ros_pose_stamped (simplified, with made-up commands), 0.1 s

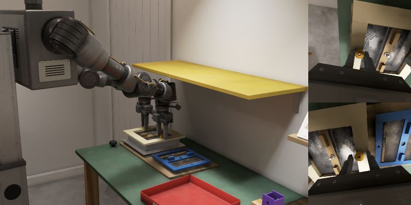R 616 -57 855, 0 0 -100, -1 -100 0, 40. L 637 119 856, 0 0 -100, -21 -98 0, 26. Base. Camera -462 -1445 1456, 58 78 -24, 80 -60 0
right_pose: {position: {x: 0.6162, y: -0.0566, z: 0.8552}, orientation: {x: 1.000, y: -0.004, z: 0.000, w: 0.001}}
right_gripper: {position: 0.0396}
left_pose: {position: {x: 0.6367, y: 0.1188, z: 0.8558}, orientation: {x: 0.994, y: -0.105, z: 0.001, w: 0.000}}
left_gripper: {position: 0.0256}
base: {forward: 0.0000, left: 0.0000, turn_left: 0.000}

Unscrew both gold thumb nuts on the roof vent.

right_pose: {position: {x: 0.6164, y: -0.0561, z: 0.8550}, orientation: {x: 0.984, y: -0.180, z: 0.000, w: 0.002}}
left_pose: {position: {x: 0.6369, y: 0.1189, z: 0.8565}, orientation: {x: 0.997, y: 0.078, z: 0.001, w: 0.000}}
left_gripper: {position: 0.0000}
